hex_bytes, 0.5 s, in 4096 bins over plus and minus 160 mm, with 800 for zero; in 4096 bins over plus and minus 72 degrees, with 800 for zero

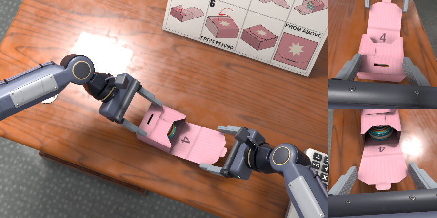R 125 1233 311, -65 69 32, 44 0 90, 96. L -38 1229 390, 74 58 -34, -42 0 -91, 77. Base. Camera 1294, 0 95 32, 100 0 0

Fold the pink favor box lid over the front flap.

8798027E07FC7DD80100C7FE7FF7FF8008008004CD800800800
